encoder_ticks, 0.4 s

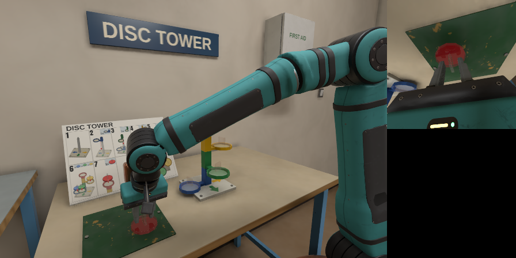R joints -79 5 110 -22 58 78, 258 621 38, 33 7 -94, -20 98 0, 30. Camera -235 631 369, 93 -31 -18, -32 -95 -2
1154,2110,3302,1800,2708,2930,30

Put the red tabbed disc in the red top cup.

1155,2110,3304,1801,2706,2930,0
